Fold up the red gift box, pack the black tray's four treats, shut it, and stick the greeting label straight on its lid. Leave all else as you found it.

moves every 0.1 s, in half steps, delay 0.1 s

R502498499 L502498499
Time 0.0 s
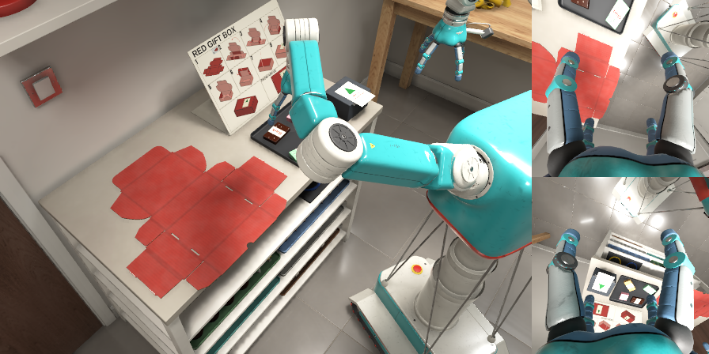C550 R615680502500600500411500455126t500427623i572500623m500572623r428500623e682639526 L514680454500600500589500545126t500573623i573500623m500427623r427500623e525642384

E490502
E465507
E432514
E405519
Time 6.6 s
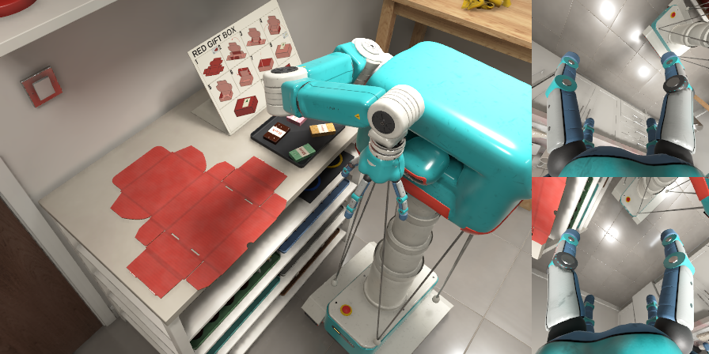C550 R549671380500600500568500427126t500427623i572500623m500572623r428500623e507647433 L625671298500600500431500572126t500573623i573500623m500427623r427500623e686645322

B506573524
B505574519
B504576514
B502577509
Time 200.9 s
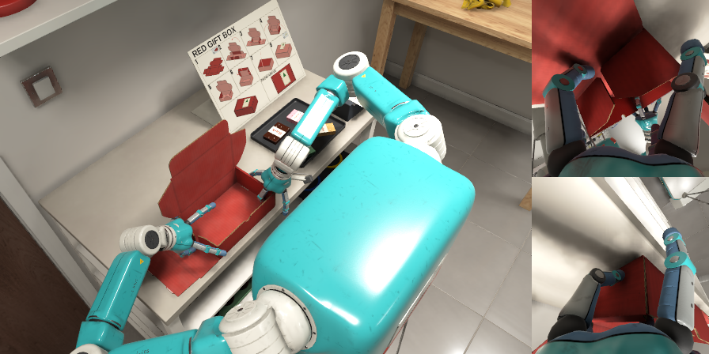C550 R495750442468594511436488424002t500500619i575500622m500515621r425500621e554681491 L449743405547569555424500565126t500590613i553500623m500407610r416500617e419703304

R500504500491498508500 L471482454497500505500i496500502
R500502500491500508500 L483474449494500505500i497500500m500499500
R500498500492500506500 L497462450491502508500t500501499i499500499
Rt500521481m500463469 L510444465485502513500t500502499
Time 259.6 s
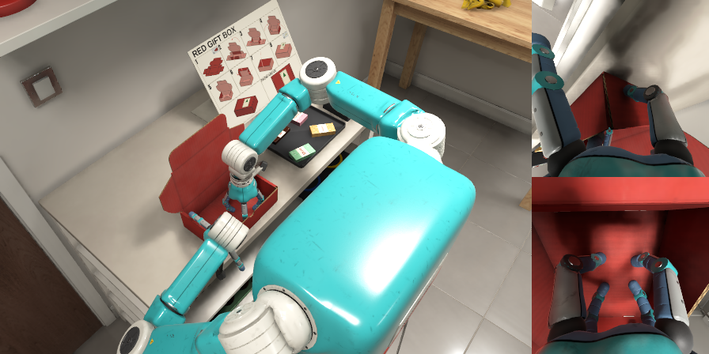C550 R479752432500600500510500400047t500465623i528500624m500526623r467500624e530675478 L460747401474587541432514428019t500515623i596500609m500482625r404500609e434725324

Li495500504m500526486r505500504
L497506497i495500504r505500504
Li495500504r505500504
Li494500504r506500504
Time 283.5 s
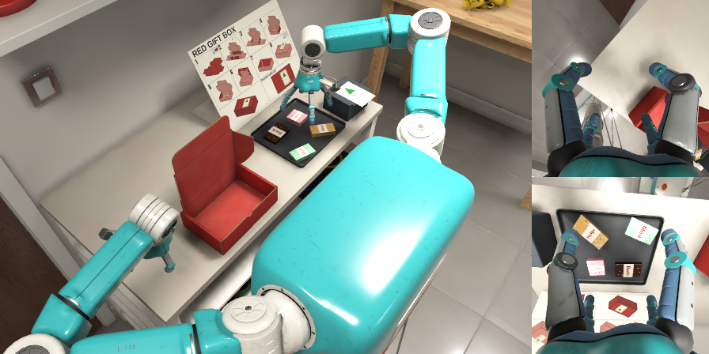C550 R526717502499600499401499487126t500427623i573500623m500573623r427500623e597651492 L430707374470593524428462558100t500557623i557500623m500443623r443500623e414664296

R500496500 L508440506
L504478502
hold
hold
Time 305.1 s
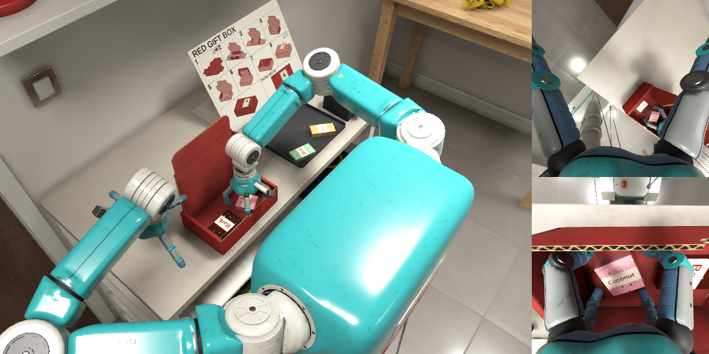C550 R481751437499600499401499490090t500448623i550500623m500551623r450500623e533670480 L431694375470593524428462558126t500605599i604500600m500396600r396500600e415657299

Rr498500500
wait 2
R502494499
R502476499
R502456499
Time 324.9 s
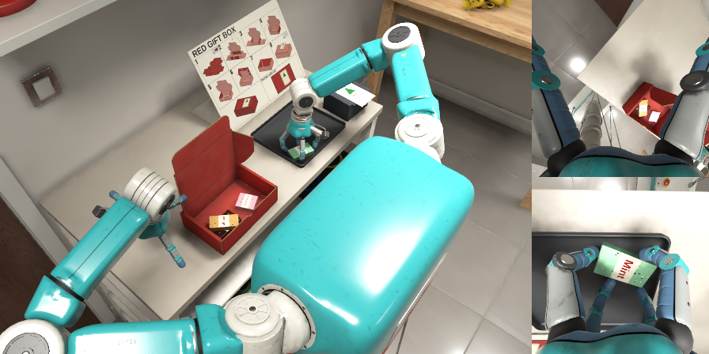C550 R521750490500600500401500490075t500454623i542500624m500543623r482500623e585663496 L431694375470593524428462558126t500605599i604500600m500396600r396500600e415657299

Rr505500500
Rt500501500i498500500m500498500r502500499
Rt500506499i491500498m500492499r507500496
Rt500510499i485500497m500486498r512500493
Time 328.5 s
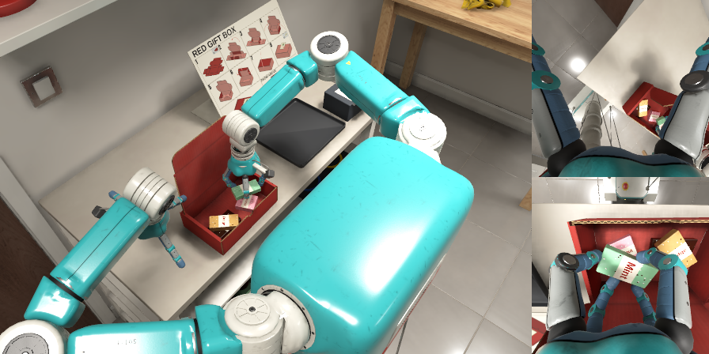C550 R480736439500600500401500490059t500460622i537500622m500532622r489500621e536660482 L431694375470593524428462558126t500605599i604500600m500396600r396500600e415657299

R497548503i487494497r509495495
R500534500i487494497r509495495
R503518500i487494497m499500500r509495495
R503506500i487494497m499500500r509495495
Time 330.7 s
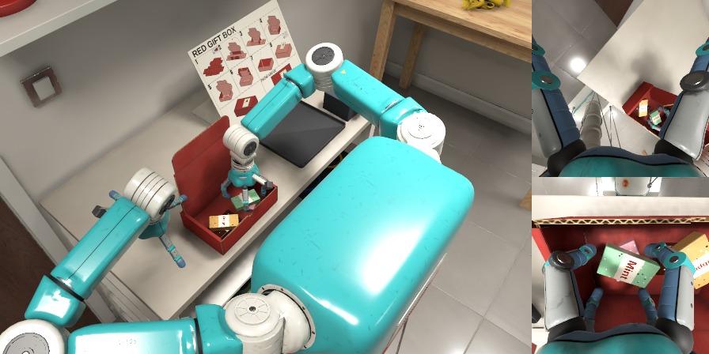C550 R480745440500600500401500490086t500450623i550500623m500550623r451500623e534667481 L431694375470593524428462558126t500605599i604500600m500396600r396500600e415657299

R509426495e514450504
R528430505
R556450529
R577468550
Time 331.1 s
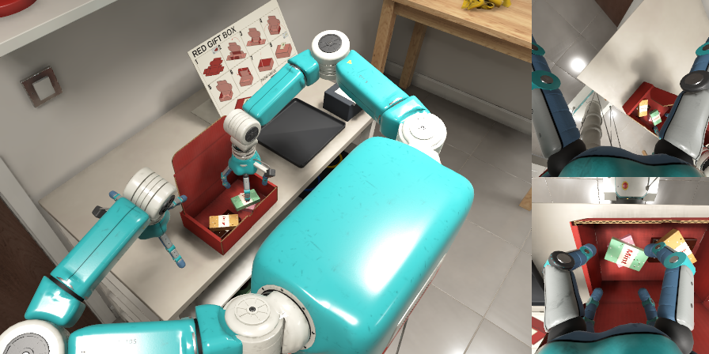C550 R482732440499600500401499490086t500450623i549500623m500550623r451500623e538658483 L431694375471593524428462558126t500605599i604500600m500396600r396500600e415657299

R586482561
R581490562500494503500
R572490560500484506500e603488528
R551488551502476509500e585488517
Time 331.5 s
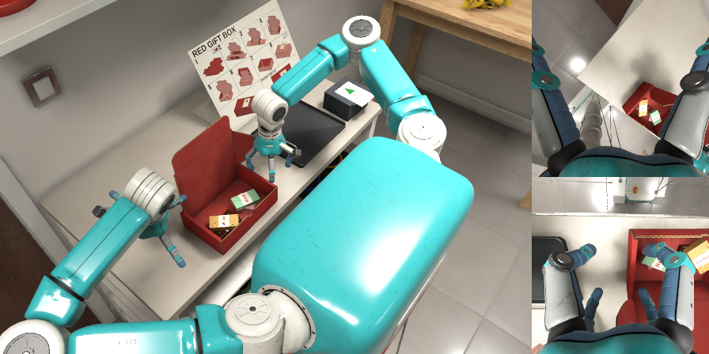C550 R499727452498600500401498488086t500450623i549500623m500550623r451500623e558655492 L431694375470593524428462558126t500605599i604500600m500396600r396500600e415657299

R527488538502470512500e563496509
R508488525500466513500e542498503
R497488521500464513500
R493488516503464513500
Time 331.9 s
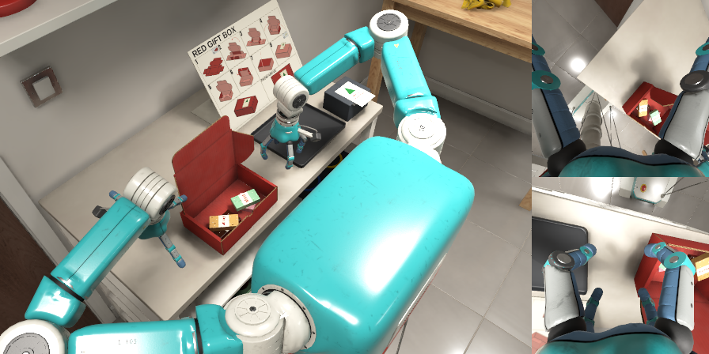C550 R506725461490599499406490467086t500450623i549500623m500550623r451500623e574653494 L431694375470593524428462558126t500605599i604500600m500396600r396500600e415657299

R490488513502464514500
R489488512502466514500
R490488513502466514500
R489488515502464514500
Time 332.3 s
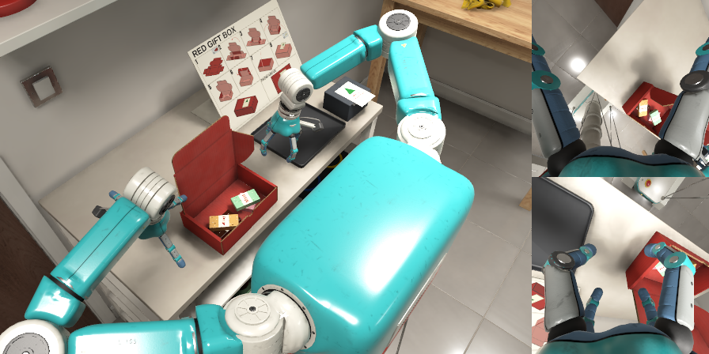C550 R504723465480598496420482443086t500450623i549500623m500550623r451500623e579653495 L431694375470593524428462558126t500605599i604500600m500396600r396500600e415657299

R488488513502464514500
R489488512500466513500
R489488512500466513500
R489490512502464514500
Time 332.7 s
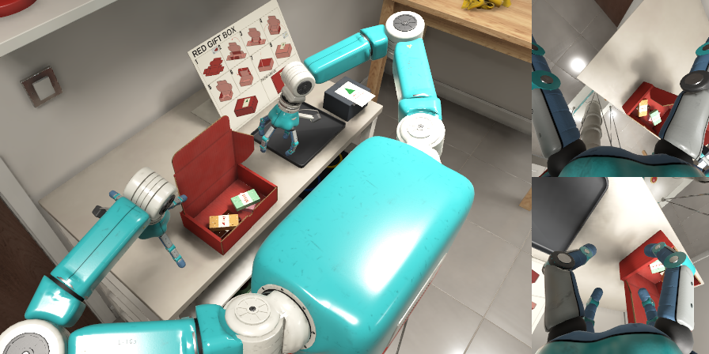C550 R501721468472596490440475424086t500450623i549500623m500550623r451500623e583654495 L431694375470593524428462558126t500605599i604500600m500396600r396500600e415657299

R490488513502464514500
R490488513502466514500
R488488513502466514500e508504501
R488488513502464514500e503502500
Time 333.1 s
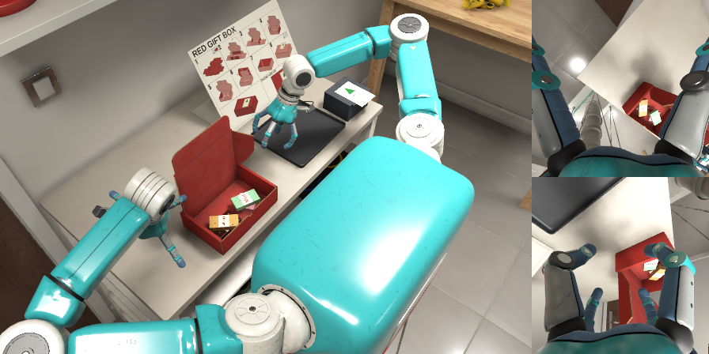C550 R498719471466592483466471411086t500450623i549500623m500550623r451500623e586656495 L431694375470593524428462558126t500605599i604500600m500396600r396500600e415657299

R488488513502464514500
R489488512502464514500
R489488512502464514500
R489490512502466514500
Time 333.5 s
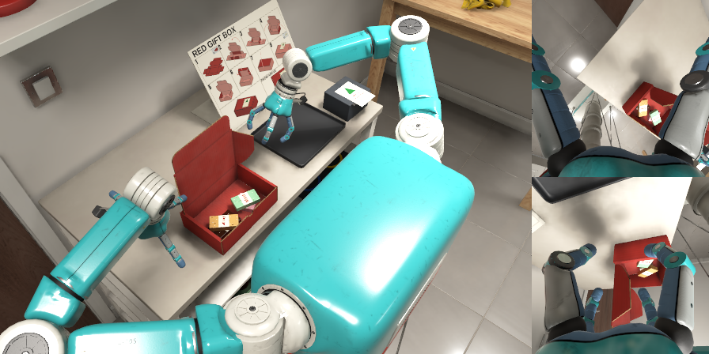C550 R495717474462589474494469405086t500450623i549500623m500550623r451500623e587658495 L431694375470593524428462558126t500605599i604500600m500396600r396500600e415657299

R489488512502466514500
R488488513502464514500
R488488513503464513500
R489488512503464513500
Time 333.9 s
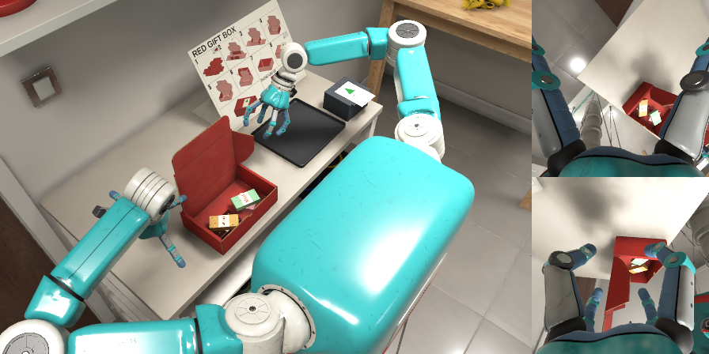C550 R492715477461585464523471407086t500450623i549500623m500550623r451500623e585661496 L431694375470593524428462558126t500605599i604500600m500396600r396500600e415657299

R488488513502464514500
R492492509499474511500
R498494504500488506500
R500496500
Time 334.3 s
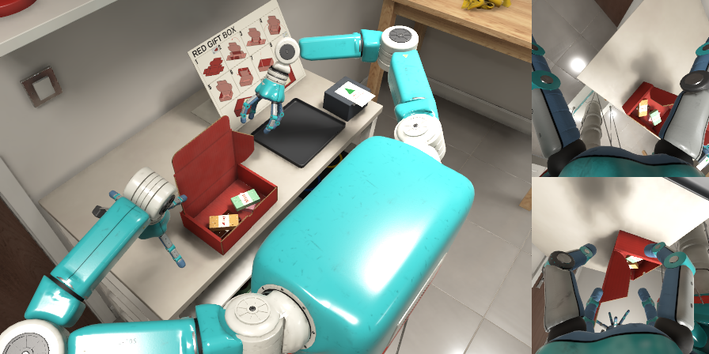C550 R490713479463581455547475415086t500450623i549500623m500550623r451500623e582665496 L431694375470593524428462558126t500605599i604500600m500396600r396500600e415657299

hold
hold
L525496536
L549496574
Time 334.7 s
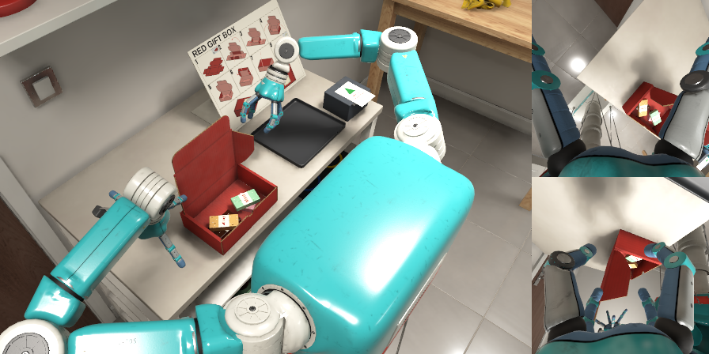C550 R490713479463581455549475416086t500450623i549500623m500550623r451500623e581666496 L432694376470593524428462558126t500605599i604500600m500396600r396500600e415657299

L559496591
L559496589500498500500
L558494584e523476611
Re500492500 L558494584e534464602
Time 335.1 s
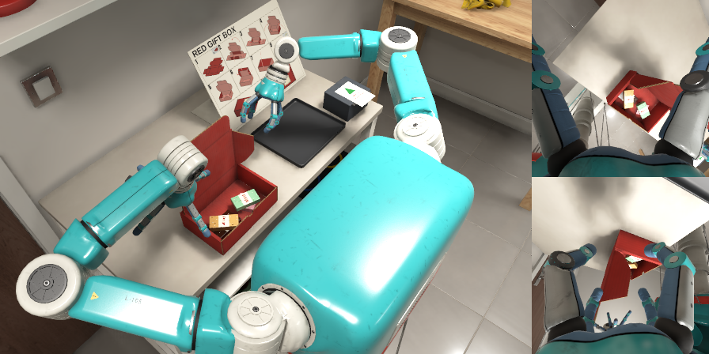C550 R490713479463581455548475416086t500450623i549500623m500550623r451500623e581665496 L444693396471593523427463558126t500605599i604500600m500396600r396500600e415657325

L560494586501500502500e540474600
L558498584
L549506571
L540512553
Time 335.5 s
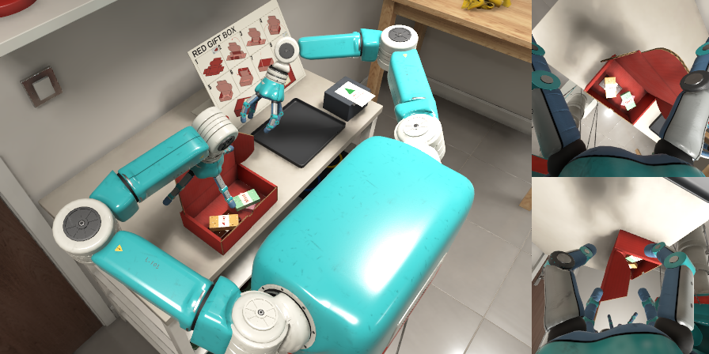C550 R490713479463581455548475416086t500450623i549500623m500550623r451500623e581664496 L457693415470593523428462558126t500605599i604500600m500396600r396500600e423651347

L528516534
L521518516
L520518496
L526514481
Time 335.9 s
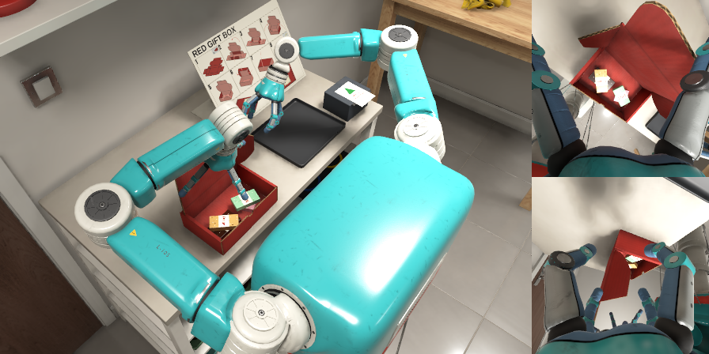C550 R490713479463581455548475416086t500450623i549500623m500550623r451500623e581664496 L463697421470593523428462558126t500605599i604500600m500396600r396500600e428653357

L529512475
L529514475
L526520478
L522526479
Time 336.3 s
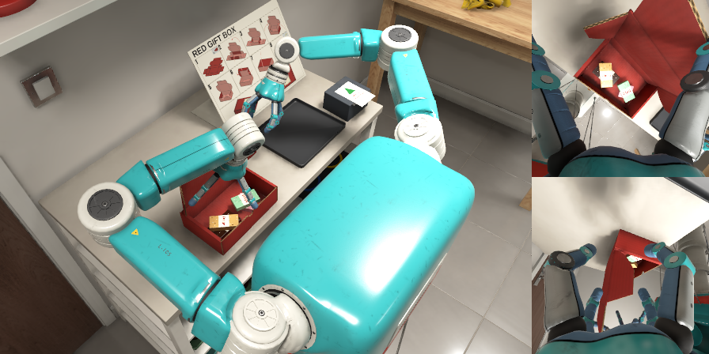C550 R490713479463581455549475416086t500450623i549500623m500550623r451500623e581664496 L469700417469592525428460557126t500605599i604500600m500396600r396500600e429654358

L519532482
L517538483
L514544486
L507548489
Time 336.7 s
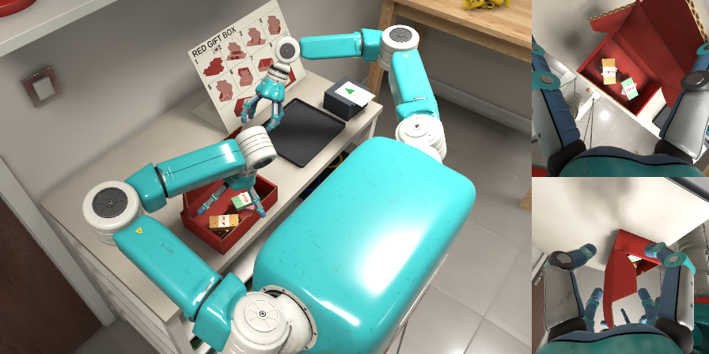C550 R490713479463581455549476416086t500450623i549500623m500550623r451500623e581664496 L473703413466590528430456556126t500606598i604500600m500396600r396500600e430655359

L500540494t500499501
hold
hold
hold
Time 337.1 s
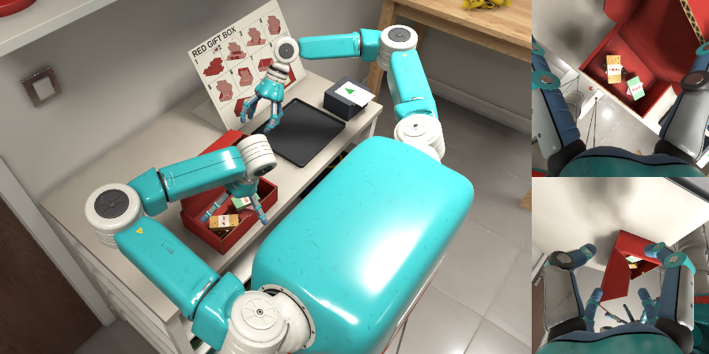C550 R490713479463581455549475416086t500450623i549500623m500550623r451500623e581665496 L474709412468591525429459557126t500605599i604500600m500396600r396500600e430658360

L497502500496498495500
Rt500504500i495500500m500496500r504500500 L497504500i496500504m500503504r504500504
Rt500508500i493500500m500493500r507500500 L499514498i488500510m500512510r512500510
Rt500509500i487500499m500487499r513500499 L499524498
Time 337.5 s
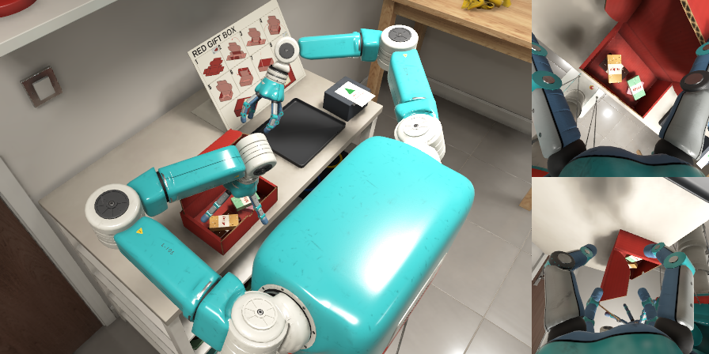C550 R490713479463581455549475416083t500452623i547500623m500548623r452500623e581664496 L474709412469592524428460557126t500605599i601500603m500398603r399500603e430659360

Rt500502500i497500500m500497500r502500500 L497530500i491500506m500511507r509500506
Rt500504500i496500500m500495500r504500500 L494530502i489500507m500512508r511500507
Rt500514497i482500496m500482496r518500496 L491526505i488500508m500512508r512500508
Rt500503500i498500500m500498500r503500500 L491520502i488500508m500512508r512500508
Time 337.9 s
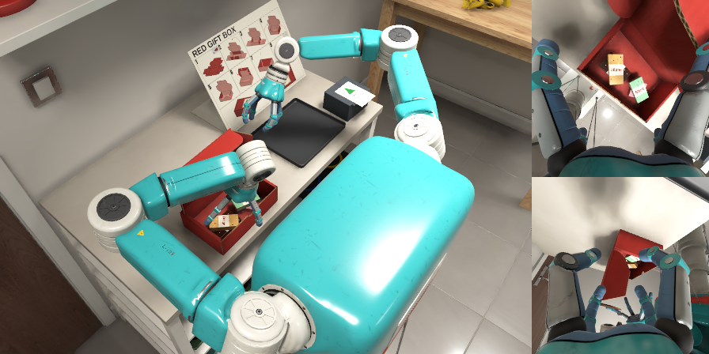C550 R490713479463581455549475416070t500458623i541500623m500541623r459500623e581664496 L473714413469592524428460557126t500605599i590500612m500411613r410500612e429662360

Rt500509499i488500498m500488498r512500498 L497492487i488500507m500511507r512500507
Rt500495502i507500502m500507502r493500502 L501462467i489500506m500511505r511500506
Rt500496501r494500501 L488448445i489500504m500511503r511500504
L468446428i490500502m500510502r510500502
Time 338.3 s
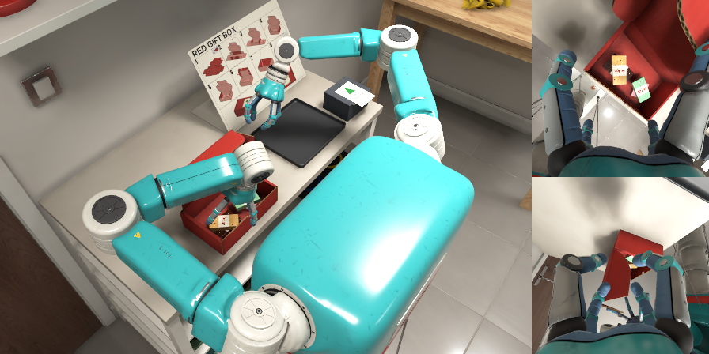C550 R490713479463581455549475416055t500465623i533500622m500533622r467500623e581664496 L473711409469592524428461557126t500604599i574500622m500427622r426500622e428661359

L450448422499498493500t500501499i487500501m500514501r513500501
Ri502500500 L441456427501496489500i488500500m500513500r512500500
L433476452506492479500i488500500m500512500r511500500
L429496479508488469500i489500500m500511500r511500500
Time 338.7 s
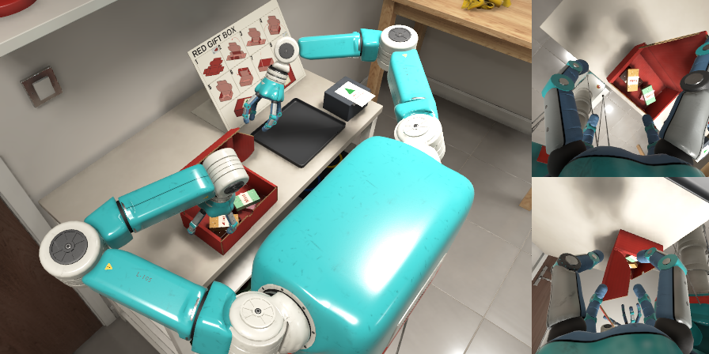C550 R490713479463581455549475416063t500461623i538500623m500538623r462500623e581664496 L461701393475594525424465555126t500604600i559500623m500442623r441500623e419656339

L430506494508488467500i488500500m500512500r512500500
L431508499508488467500i488500500m500512500r512500500
L432508500508486467500i488500500m500511500r512500500
L433510499510486465500t500498503i495500500m500505500r504500500
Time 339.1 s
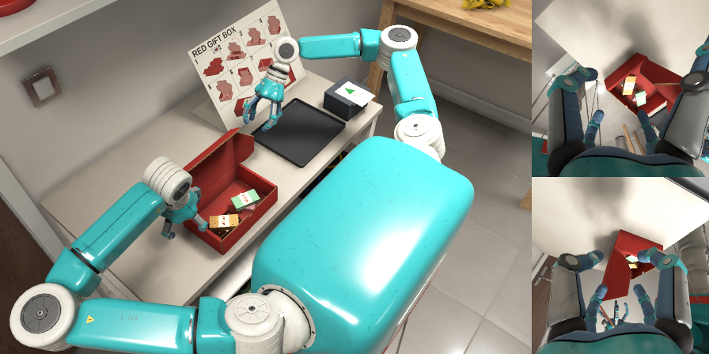C550 R490713479463581455548475416063t500461623i539500623m500538623r462500623e581664496 L445703391497596529413483546126t500604600i546500623m500455623r454500623e413664316

L433510499511488467500t500490510i481500496m500519496r519500496
L433510499510488468500t500495504i497500500m500503500r504500500
L432510500508486467500t500490507
L433510502508486467500t500492505
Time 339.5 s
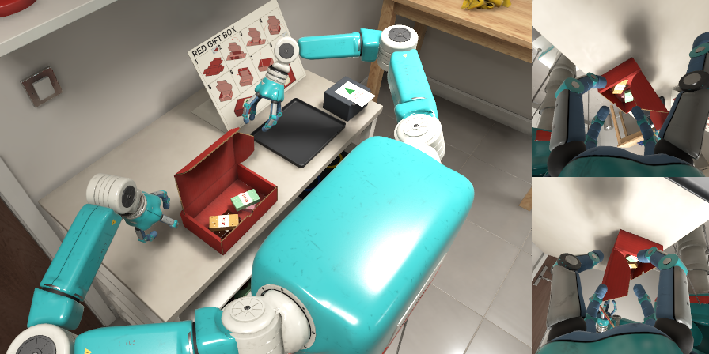C550 R490713479463581455549475416063t500461623i539500623m500538623r462500623e581664496 L431706391518591537407504537118t500597607i535500622m500466622r465500622e413670302

L448514513510488468500t500491507
L468518527508490472500t500494504
L501516541504494483500t500495504m500499500r499500500e497520531
L526510546t500488508e497510537
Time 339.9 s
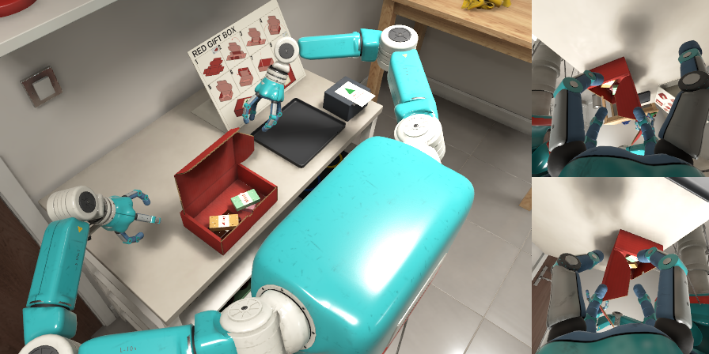C550 R490713479463581455548475416063t500461623i539500623m500538623r462500623e581664496 L421710395535583544407523530112t500587614i538500623m500462623r462500623e414677300

L525504529t500481509e498504525
L511500509t500476507e499504508
Lt500474503
Lt500479500
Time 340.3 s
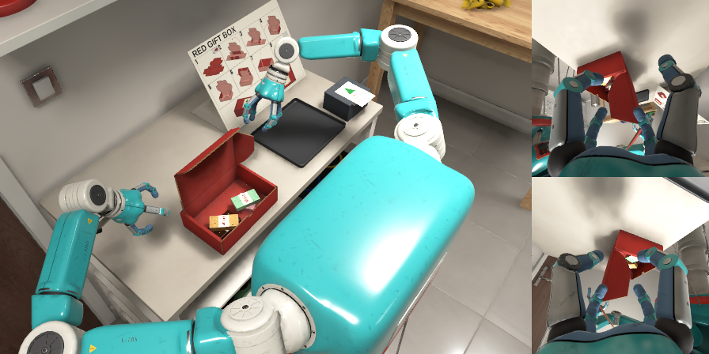C550 R490713479463581455548475416063t500461623i539500623m500538623r462500623e581664496 L425711401535582545407524529094t500569623i539500623m500462623r462500623e413679306

Lt500482500
Lt500486500
Lt500494500i490500498m500509498r510500498
L503496497t500483496i473500491m500527491r527500491
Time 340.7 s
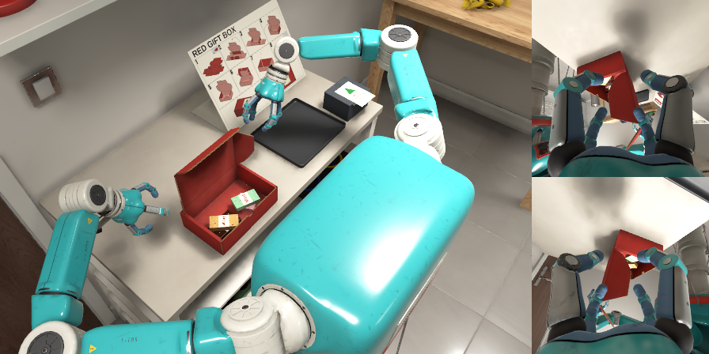C550 R490713479463581455549475416063t500461623i539500623m500538623r462500623e581664496 L425711401535582545407524529067t500542623i538500623m500462623r462500623e413679306

Lt500497500i498500500m500502500r502500500
Li510500502m500490502r490500502
Lm500484504
hold
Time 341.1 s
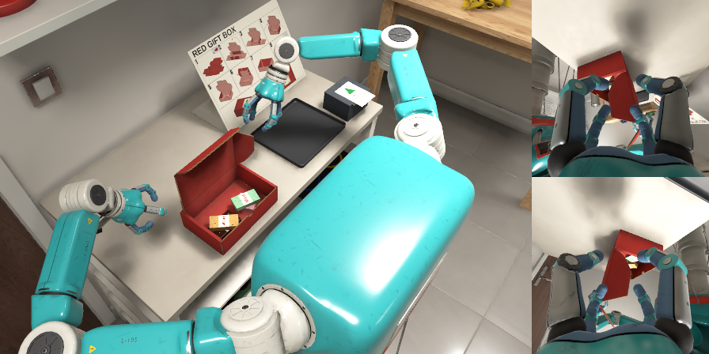C550 R490713479463581455548475416063t500461623i539500623m500538623r462500623e581664496 L425711401535582545407524529057t500538623i533500623m500467622r467500623e413679306

hold
R489496483 L510500512t500502500i503500500m500497500r497500500
R473496468503500500500 L520502527r497500500
R467498465 L524502532501500502500i502500500m500498500
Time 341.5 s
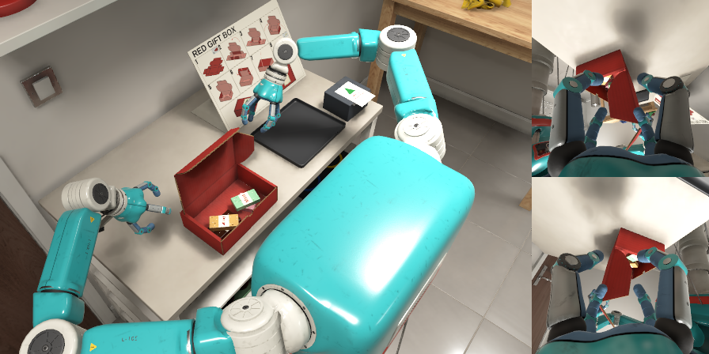C550 R488713477463581455549476416063t500461623i539500623m500538623r462500623e580664496 L427711403535582545407524529065t500539623i539500623m500461623r461500623e413679307

R472498466501498502500 L522502529
R483496477 L514500517
hold
L502496499
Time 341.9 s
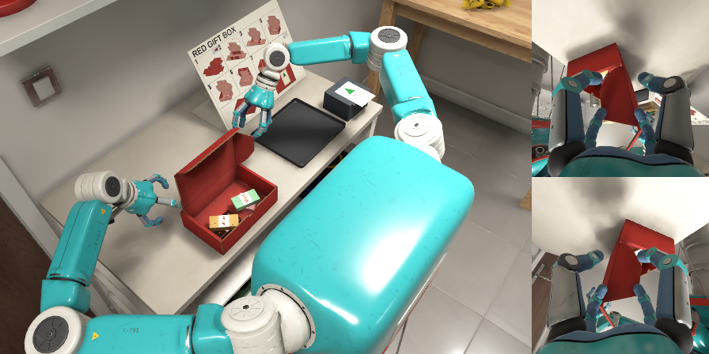C550 R482713472463582456549477416063t500461623i539500623m500538623r462500623e575665496 L430712408535582545407523529067t500540623i540500623m500460623r459500623e413680313

hold
R500498497 L503496500
R494498487 L512498511
R485498476 L521500522
R480498470 L524500525
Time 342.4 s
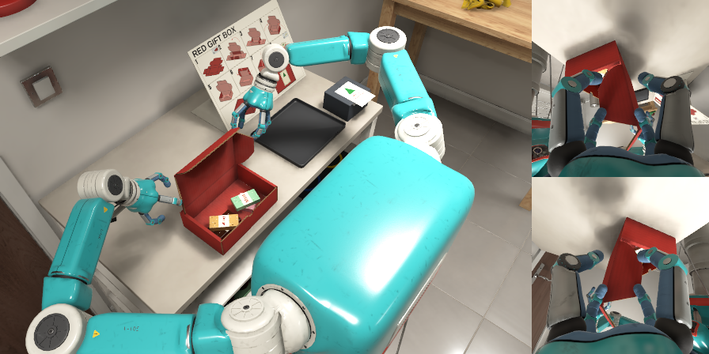C550 R481713470463582456549477416063t500461623i539500623m500538623r462500623e574665496 L431712410535582545407523530067t500540623i540500623m500460623r459500623e413680314

R481498471m500501500 L525498523
R485496473 L524498519m500499500
R492496475e490490498 L524498513501502502500
R506500474505500506500 L526500499505502506500
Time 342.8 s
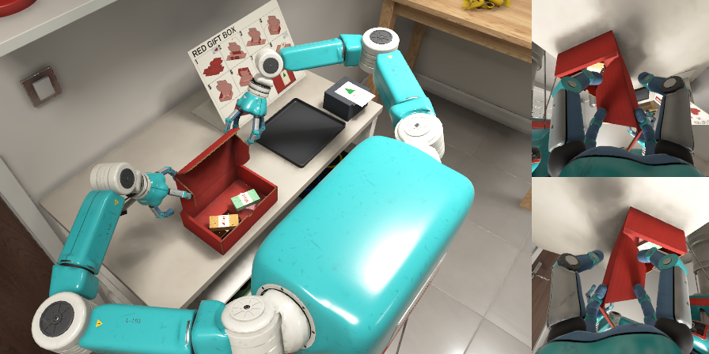C550 R478713465463582456549477416063t500461623i539500623m500538623r462500623e569666496 L436712414535582545407523530067t500540623i540500623m500460623r459500623e413680319

R519504476510502512500r499500500 L527502485511500509500
R526506478512502514500m500502500 L529506478512498514500
R527510477513500515500 L529508478513500515500
R527514480514500517500 L527514480514500517500m500498500
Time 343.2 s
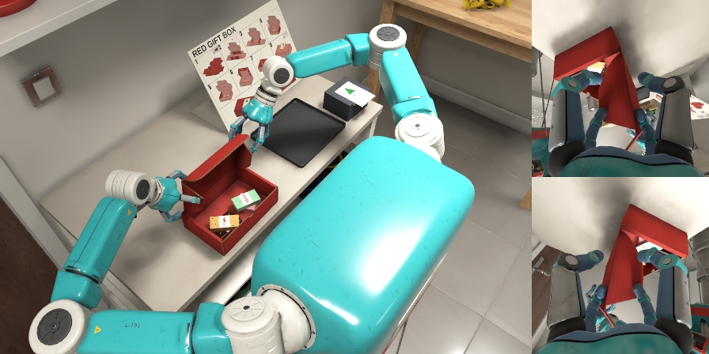C550 R480714460457581461550486415063t500461623i539500623m500538623r461500623e574663496 L441713413529582550406514531067t500540623i540500623m500460623r459500623e413680316

R526516481513500515500m500502500 L526516478513500515500
R517508486508500509500r501500500 L518508484508500509500r501500500
Lm500498501r502500500
Rr502500500
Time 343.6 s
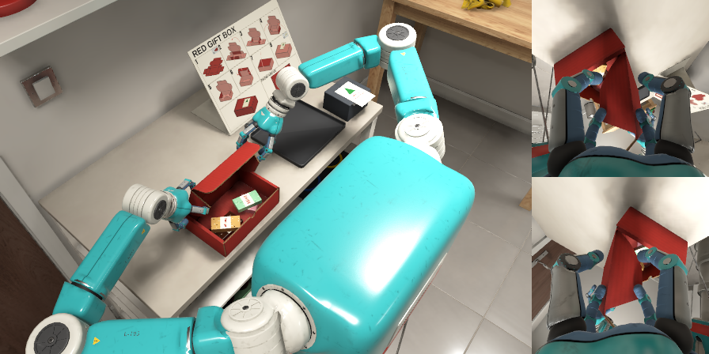C550 R485717456448579468551499414064t500461623i539500623m500538623r460500623e580663496 L445716409520579557405502531067t500540623i540500623m500459623r458500623e413682310

hold
Lr503500500
R503500497501500502500r502500500 L503500497501500502500
R511506491505500506500m500501501 L512510490504500507500m500499500
